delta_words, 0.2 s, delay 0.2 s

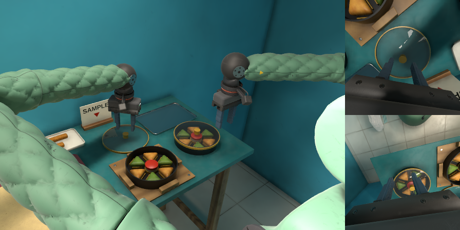R 214 539 828, 0 100 0, -79 0 -62, 48. L -142 622 890, 0 100 0, -99 0 16, 46. Camera 682, 3 53 85, 100 -6 0

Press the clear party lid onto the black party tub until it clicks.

R right 0 tipaway 0 L down 36 near 1 tipaway 0
